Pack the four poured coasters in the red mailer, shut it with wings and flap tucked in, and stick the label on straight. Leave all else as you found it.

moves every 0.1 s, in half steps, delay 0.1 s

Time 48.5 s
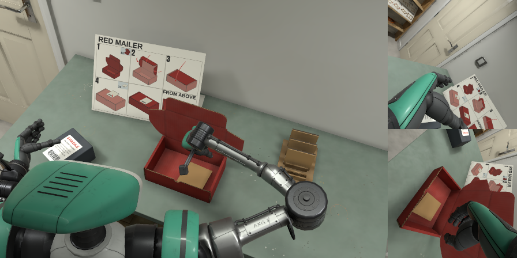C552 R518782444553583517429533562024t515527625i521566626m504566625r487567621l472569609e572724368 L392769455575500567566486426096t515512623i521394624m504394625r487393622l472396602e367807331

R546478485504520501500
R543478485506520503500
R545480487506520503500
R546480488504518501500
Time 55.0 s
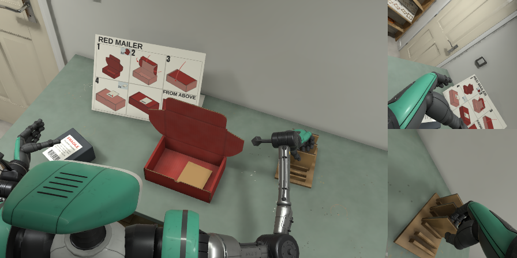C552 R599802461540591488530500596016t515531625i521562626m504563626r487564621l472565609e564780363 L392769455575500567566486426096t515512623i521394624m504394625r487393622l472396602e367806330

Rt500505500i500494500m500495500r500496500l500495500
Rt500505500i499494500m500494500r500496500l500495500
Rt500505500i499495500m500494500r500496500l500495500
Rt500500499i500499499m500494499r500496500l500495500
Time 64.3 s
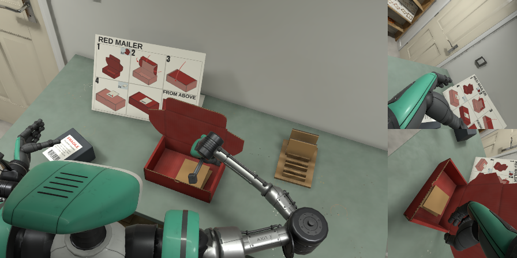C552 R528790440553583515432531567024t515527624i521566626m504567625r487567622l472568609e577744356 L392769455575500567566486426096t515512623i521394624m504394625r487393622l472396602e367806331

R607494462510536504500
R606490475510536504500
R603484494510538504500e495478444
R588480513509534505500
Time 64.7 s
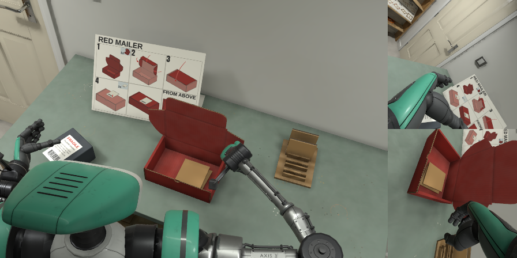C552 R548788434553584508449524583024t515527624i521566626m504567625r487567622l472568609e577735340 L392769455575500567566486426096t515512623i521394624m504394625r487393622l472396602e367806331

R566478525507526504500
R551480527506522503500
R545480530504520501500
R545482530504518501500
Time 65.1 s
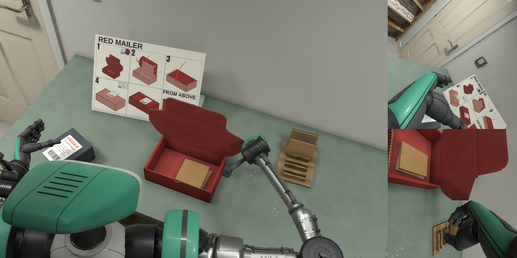C552 R562784440552586502466519592024t515527624i521566626m504567625r487567622l472568609e577735338 L392769456575500567566486426096t515512623i521394624m504394625r487393622l472396602e367806330

R545484528507520501500
R545484528507520501500
R547482529506518503500
R545488530506518503500
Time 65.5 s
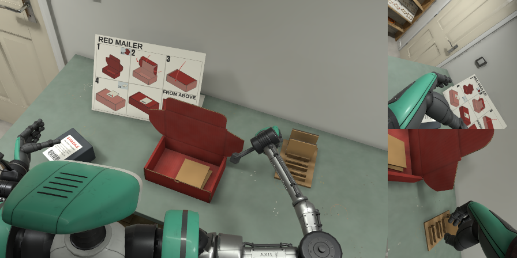C552 R573780447550587497480514597024t515527624i521566626m504567625r487567622l472568609e577737344 L392769455575500567566486426096t515512623i521394624m504394625r487393622l472396602e367806330

R542498531507520501500
R541504532506520500500
R540504534506518503500
R540508534506518503500
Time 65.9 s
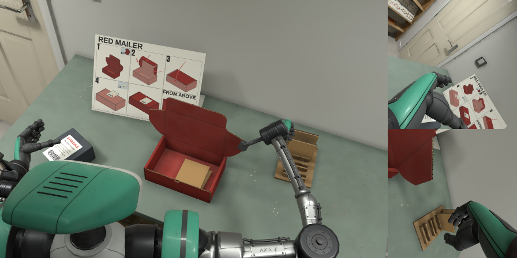C552 R580780453548587494493510599024t515527624i521566626m504567625r487567622l472568609e577739348 L392769455575500567566486426096t515512623i521394624m504394625r487393622l472396602e367806330

R538514532507520501500
R538520532507520501500
R537520534506520503500
R544524540506522503500
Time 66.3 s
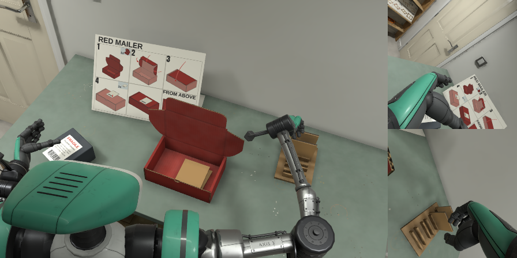C552 R588784460545589491507506600024t515527624i521566626m504567625r487567622l472568609e577742355 L392769455575500567566486426096t515512623i521394624m504394625r487393622l472396602e367806330

R556530551509528502500
R556532551509528502500
R543524539507522501500
R525512523506514500500
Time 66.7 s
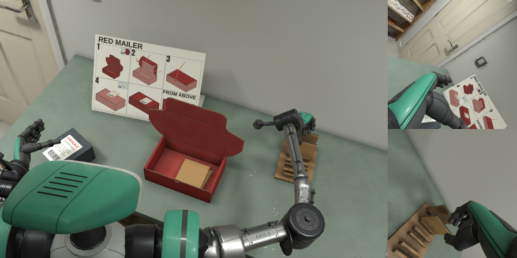C552 R600791471540590487527502596024t515527624i521566626m504567625r487567622l472568609e573749368 L392769456575500567566486426096t515512623i521394624m504394625r487393622l472396602e367806330

R510504509
hold
hold
hold
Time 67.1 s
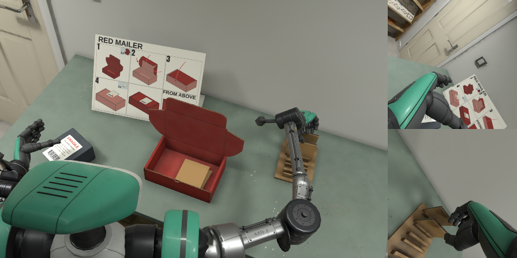C552 R601791472540591487530500595024t515527624i521566626m504567625r487567622l472568609e573749370 L392769455575500567566486426096t515512623i521394624m504394625r487393622l472396602e367806330

R501514499
R501528499
R504542498
R503548500499502501500
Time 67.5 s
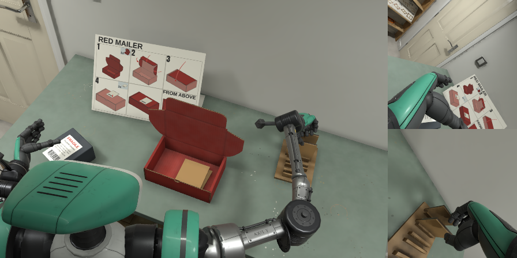C552 R602796472540591487530500595024t515527624i521566626m504567625r487567622l472568609e573750370 L392769455575500567566486426096t515512623i521394624m504394625r487393622l472396602e367806330

R501540499
R500524500500500500500
R500510500
hold
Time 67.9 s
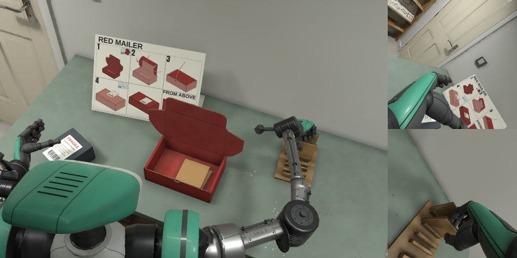C552 R602803472540591486531501595024t515527624i521566626m504567625r487567622l472568609e572752370 L392769455575500567566486426096t515512623i521394624m504394625r487393622l472396602e367806330

hold
R500500500
Rt500503500i500496500m500497500r500497500l500497500
Rt500505500i500494500m500495500r500494500l500495500
Ri500494500m500495500l500495500
Rt500505500i500494500m500495500r500494500l500494500
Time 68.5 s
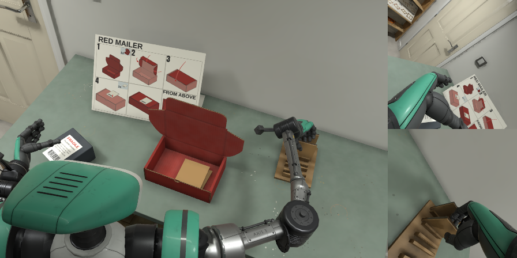C552 R602803472540591486530501595017t515531624i521562626m504563625r487563622l472565609e572752370 L392769455575500567566486426096t515512623i521394624m504394625r487393622l472396602e367806330

Rt500504500i500494500m500495500r500494500l500495500
Rt499504500i500494500m500495500r500494500l501494500
Rt499505500i500493500m500495500r500494500l501494500
Rt499500500i500498499m500495500r500494500l500494500
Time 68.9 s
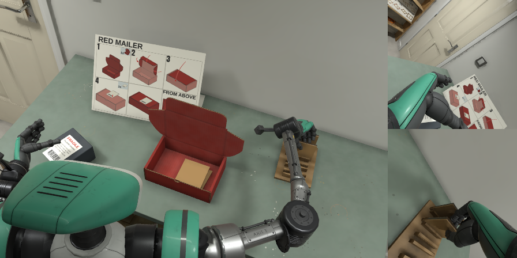C552 R602803472540591486530501595007t515535625i521556626m504558625r487557622l472559609e572752370 L392769455575500567566486426096t515512623i521394624m504394625r487393622l472396602e367806330

Rm500495500
Rt501507498i499494498m500499499r500498499l500495500
Rt502517495i499491498m500499499r500498499l500496500
Rt502525491i499487496m500498498r501497499
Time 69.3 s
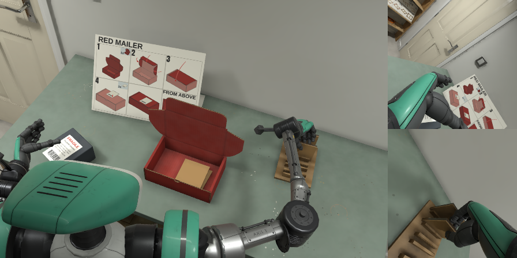C552 R602803472540591486530501595005t515534625i521553626m504554625r487553622l472552610e572752370 L392769455575500567566486426096t515512623i521394624m504394625r487393622l472396602e367806330

Rt502525490i499486494m500496497
Ri498485494m500495497r501496498l500499500
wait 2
Ri500485494
hold
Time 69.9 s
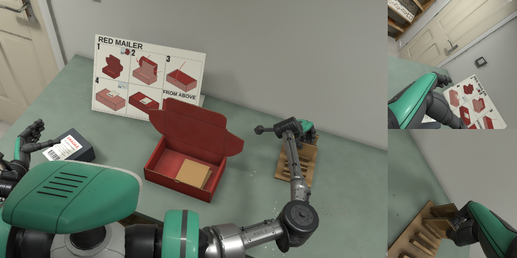C552 R602803472540591487530501595003t515536625i520553626m504554625r487553622l472549609e572752370 L392769455575500567566486426096t515512623i521394624m504394625r487393622l472396602e367806330

R501498499
R501490499
R499476499499500499500
R490458493499496499500
R478446485496492499500
R459442471490484496500
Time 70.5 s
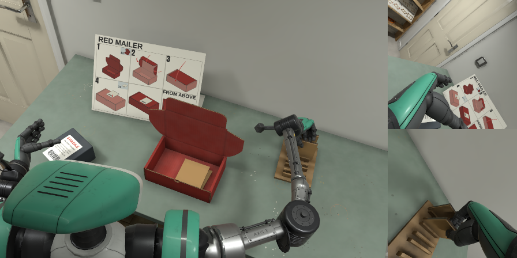C552 R601797471541590487528502596002t515536625i521554626m504554625r487552622l472549609e573750368 L392769456575500567566486426096t515512623i521394624m504394625r487393622l472396602e367806330

R439444458485478492500
R425450448481472491500
R417452443480468492500
R415452439480466492500
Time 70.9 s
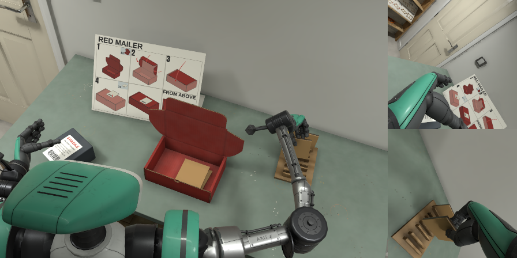C552 R588786461548586485512511599002t515536624i521554627m504554625r487552622l472549609e576745360 L392769455575500567566486426096t515512623i521394624m504394625r487393622l472396602e367806330

R415452439478466491500
R414452440477466493500
R412454442477466493500t501523491m500496498
R413464447477466493500
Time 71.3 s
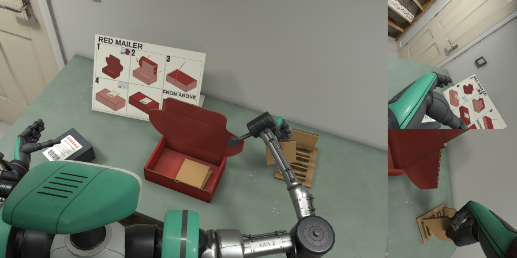C552 R573777450557581486491523597002t515536624i521554627m504554625r487552622l472549609e577742355 L392769455575500567566486426096t515512623i521394624m504394625r487393622l472396602e367806330

R410474453478468491500
R405490465478468491500
R401500475478466491500e494508546
R399510481477466493500
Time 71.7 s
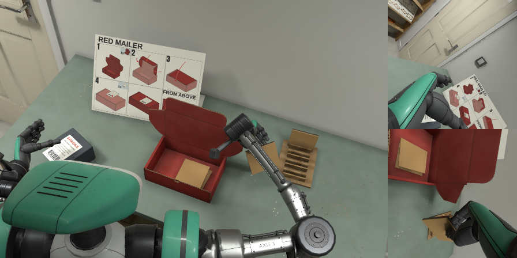C552 R552771439566574490468540586002t515536624i521554627m504554625r487552622l472549609e576742359 L392769455575500567566486426096t515512623i521394624m504394625r487393622l472396602e367806330

R400512485478466494500
R403520493480466492500
R410522504478468491500t500523491
R417530519478468491500
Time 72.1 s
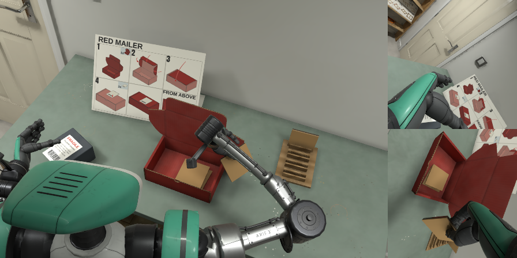C552 R532774436573569497452554569002t515536624i521554627m504554625r487552622l472549609e572746374 L392769455575500567566486426096t515512623i521394624m504394625r487393622l472396602e367806330

R424534530478466491500
R427538536480466492500e453518576
R428538537481466491500e448514572
R431536534483468492500e451500563
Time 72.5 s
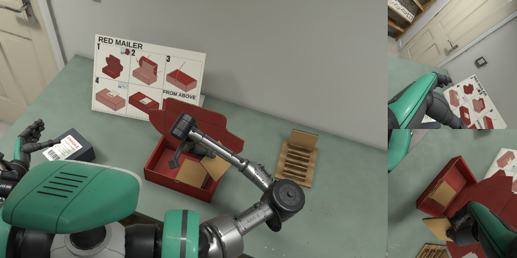C552 R518780442576565504442565549002t515536624i521554627m504554625r487552622l472549609e564750387 L392769456574500567566486426096t515512623i521394624m504394625r487393622l472396602e367806330

R436532531483470492500e453494555
R453524525487478494500e464496540
R468516517493484496500
R485508508497492500500
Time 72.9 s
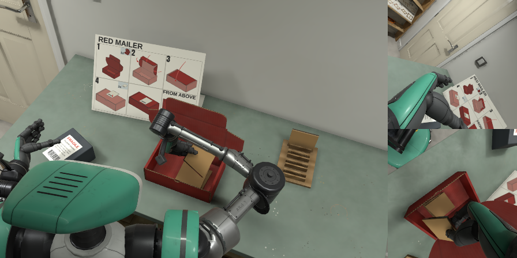C552 R504788449579560513439574527002t515536624i521554627m504554625r487552622l472549609e553750400 L392769456574500567566486426096t515512623i521394624m504394625r487393622l472396602e367806331

hold
hold
hold
R499524501498500493500
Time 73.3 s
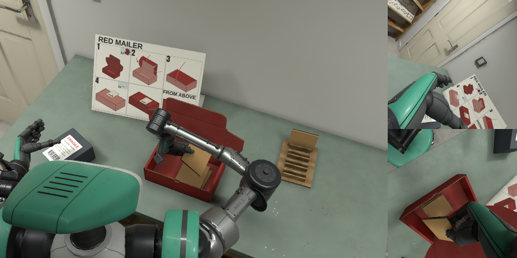C552 R503788450578561514438574525002t515536624i521554627m504554625r487552622l472549609e553750400 L392769455575500567566486426096t515512623i521394624m504394625r487393622l472396602e367806331

R496554504495500487500t499523491i499483493m501497499r500498499
R493576505492500485500
R494580503494500486500
R496560502498500490500
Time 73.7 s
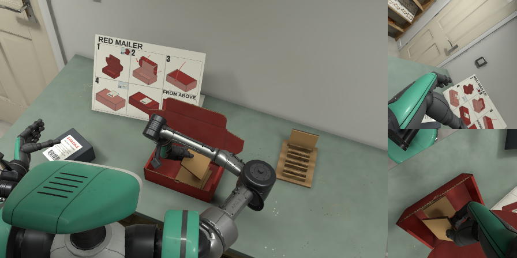C552 R502798451582555512443579522003t515536624i521554627m504554625r487553622l472549609e549754402 L392769455575500567566486426096t515512623i521394624m504394625r487393622l472396602e367806331

R499534499
R499514499
hold
hold
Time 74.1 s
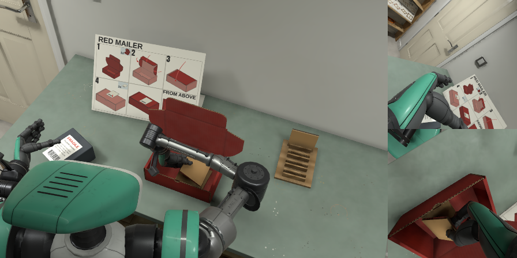C552 R502807451585552512447582522003t515536624i521554627m504554625r487553622l472549609e547758403 L392769455575500567566486426096t515512623i521394624m504394625r487393622l472396602e367806331

hold
R500498500499500499500t500511496i500492497m500498499r500498499
Rt500501500i500499500m500499500r500499500
Rt500499500i500501500m500501500r500501500l500501500
R500500500t500499500i499501500m500502500r500502500l500502500
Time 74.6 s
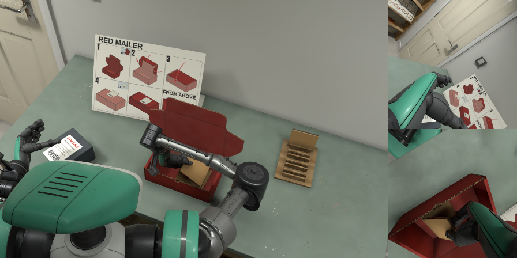C552 R502807451585552511447582521005t515535625i521555627m504555626r487553622l472549609e547758403 L392769455575500567566486426096t515512623i521394624m504394625r487393622l472396602e367806331

Rt500499500i500505501m500503500r500503500l500503500
Rt500499499i500505500m500503500r500503500l500504500
Rt500493499i500514498m500508500r501508499l500510500
Ri500515498m500509500r501508499l500516500
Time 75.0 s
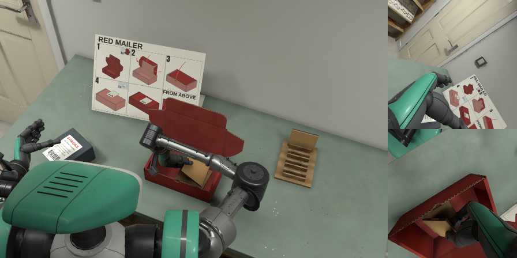C552 R502807451585552511447582521009t515533625i520557627m504558625r487557622l472553609e547758403 L392769455575500567566486426096t515512623i521394624m504394625r487393622l472396602e367806331

Rt500495500i501514498r500508500l500513500
Ri501503499r500507500
Ri500497500l500503500
Rt500501500
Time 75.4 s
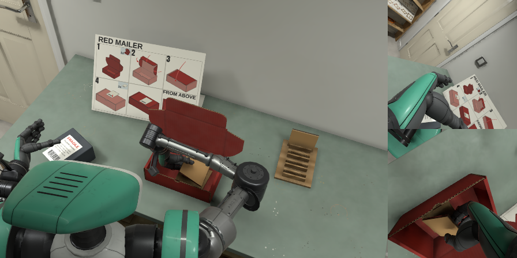C552 R502807451585552511447582521026t515527624i521569625m504567626r487568622l472568609e547758403 L392769455575500567566486426096t515512623i521394624m504394625r487393622l472396602e367806331

Ri500498500r500499500
R497500500
hold
R499502501r500499500
R496504502502500504500
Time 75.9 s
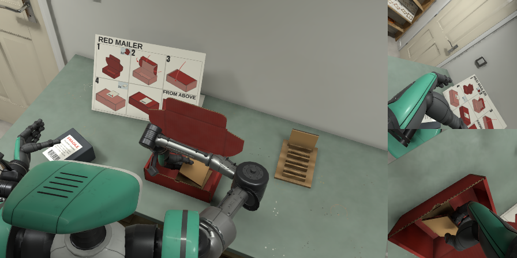C552 R502807451585552511447582521024t515527624i521567625m504567626r487568622l472568609e546758403 L392769455575500567566486426096t515512623i521394624m504394625r487393622l472396602e367806331

R492508503505500510500
R485510505508500518500
R478514510511500526500
R475506512514500532500
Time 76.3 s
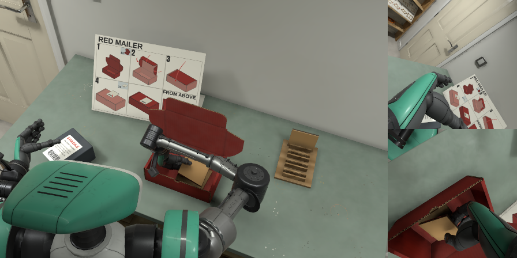C552 R499809452580559513440576524024t515527624i521567625m504567626r487567622l472568609e548759401 L392769455575500567566486426096t515512623i521394624m504394625r487393622l472396602e367806331

R478488510514500535500
R487460505514498535500
R501430499516500533500e546474461
R518410492516504530500e552464455
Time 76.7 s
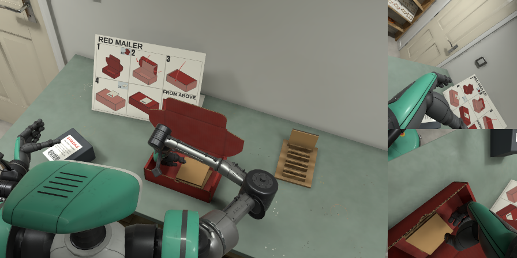C552 R495807454565573519425559530024t515527624i521567625m504567625r487567622l472568609e553759397 L392769456575500567566486426096t515512623i521394624m504394625r487393622l472396602e367806331

R536406484512510525500
R554416476511518518500
R571426470512528511500
R585436464510534507500
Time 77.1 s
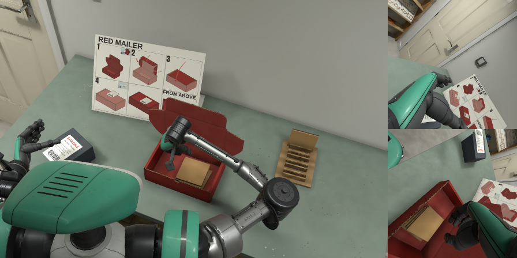C552 R501789451552582523418540541024t515527624i521567625m504567625r487567622l472568609e564752386 L392769455575500567566486426096t515512623i521394624m504394625r487393622l472396602e367806331

R590440460510536507500
R590442460510538507500
R590442460510540504500
R593444463509536502500
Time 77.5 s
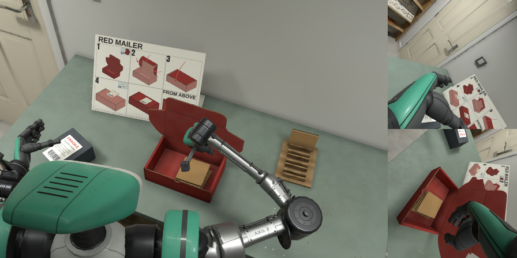C552 R519776443553583517429532563024t515527624i521567625m504567625r487567622l472568609e574745368 L392769455575500567566486426096t515512623i521394624m504394625r487393622l472396602e367806331

R595448464507530504500
R595462476506524503500
R595480494504520501500
R593502520504520501500
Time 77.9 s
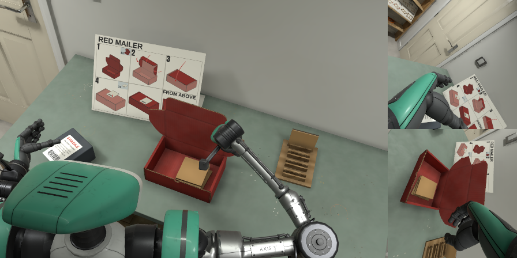C552 R539766436553584510445526579024t515527624i521567625m504567625r487567622l472568609e577738349 L392769455575500567566486426096t515512623i521394624m504394625r487393622l472396602e367806331

R590522547507526504500
R586536563510534504500
R585540567510538504500
R584540568510538504500
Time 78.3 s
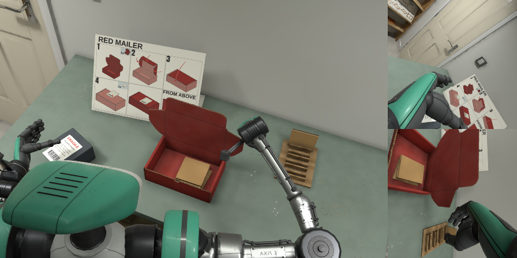C552 R558769444552585503461520590024t515527624i521567625m504567625r487567622l472568609e577738347 L392769455575500567566486426096t515512623i521394624m504394625r487393622l472396602e367806331

R583540570513536504500
R583542570513536504500
R584542568511538502500e491524557
R584542571511538502500e487522561
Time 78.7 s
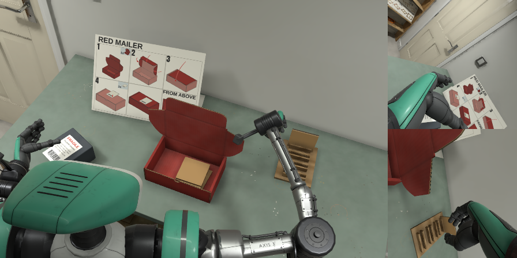C552 R576778458549587496486513598024t515527624i521567625m504567625r487567622l472568609e577743356 L392769455575500567566486426096t515512623i521394624m504394625r487393622l472396602e367806331

R584540571513538504500
R581540568513536504500
R577540564511534502500
R563532555510530501500
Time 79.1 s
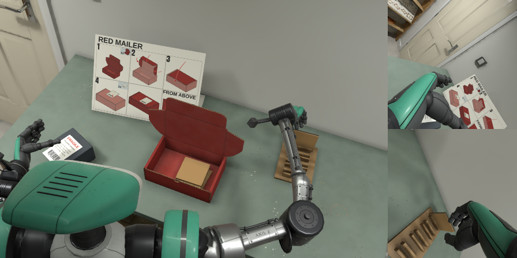C552 R594786473543589489514505599024t515527624i521567625m504567625r487567622l472568609e573748370 L392769455575500567566486426096t515512623i521394624m504394625r487393622l472396602e367806330

R544522540507522501500
R525512523506512500500
R509504511
hold
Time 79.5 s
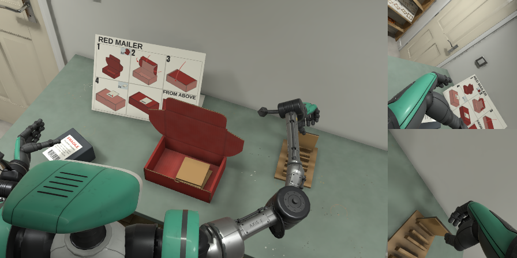C552 R604791482540591486530501595024t515527624i521567625m504567625r487567622l472568609e568751381 L392769456575500567566486426096t515512623i521394624m504394625r487393622l472396602e367806330

hold
hold
hold
R501514501
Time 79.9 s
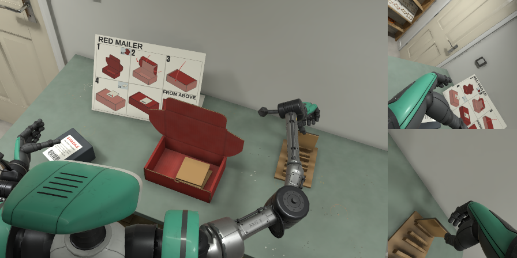C552 R604792482540591487530500595024t515527624i521567625m504567625r487567622l472568609e568751381 L392769455575500567566486426096t515512623i521394624m504394625r487393622l472396602e367806330

R504528501
R506542500
R506546500
R504538498
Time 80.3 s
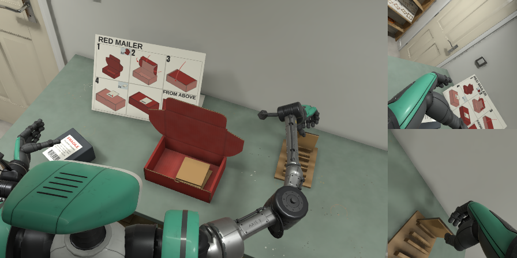C552 R605798482540591487530500595024t515527624i521567625m504567625r487567622l472568609e567753381 L392769455575500567566486426096t515512623i521394624m504394625r487393622l472396602e367806330

R501522499
R500510500
hold
hold
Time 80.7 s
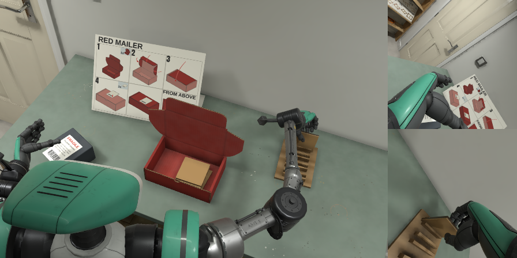C552 R605803482540591487530500595024t515527624i521567625m504567625r487567622l472568609e567754381 L392769455575500567566486426096t515512623i521394624m504394625r487393622l472396602e367806330

hold
Rt500505500i500495500m500495500r500495500l500494500
hold
Ri500495500m500495500r500495500l501494500
Rt500504500i500495500m500494500r500495500l501494500
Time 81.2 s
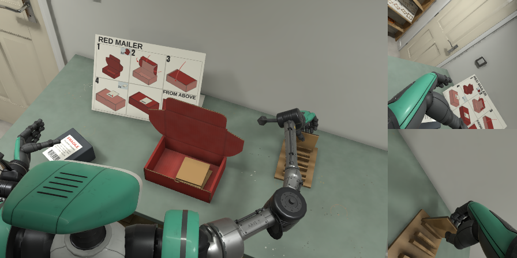C552 R605803482540591487530500595016t515532624i521562625m504562626r487563622l472563609e567754381 L392769455575500567566486426096t515512623i521394624m504394625r487393622l472396602e367806330

Rt500504500i500495500m500495500r500495500l500494500
Rt500504500i500495500m500494500r500495500l500494500
Rt500504500i500495500m500494500r500495500l500494500
Rt500501500i500495500m500497500r500495500
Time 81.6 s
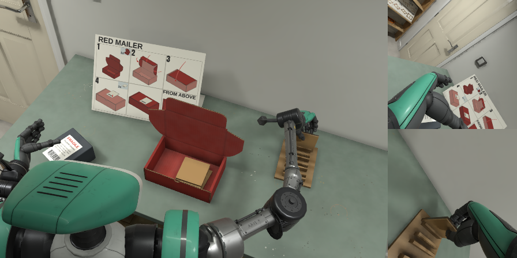C552 R605803482540591487530500595006t515535625i521557626m504556626r487557622l472556610e567754381 L392769455575500567566486426096t515512623i521394624m504394625r487393622l472396602e367806330

Rt500500499i500494500m500500499r500495500
Rt501509497i500497498m500497498r500494500l500497500
Rt502519494i499494497m500495498r500498499
Rt503526490i499491495m500493497r501496498
